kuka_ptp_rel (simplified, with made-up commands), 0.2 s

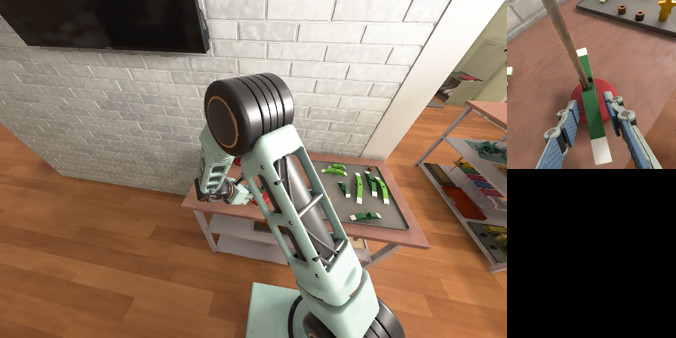R joints -45 40 7 116 110 -54 148, 454 213 79, 55 -45 -71, -63 -78 0, 42. Torso joints 309. Base. Camera 0 147 687, 70 11 -71, 15 -99 0

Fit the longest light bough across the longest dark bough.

PTP_REL {A1 -0.91, A2 -2.34, A3 1.38, A4 0.41, A5 2.51, A6 -2.04, A7 -1.41}
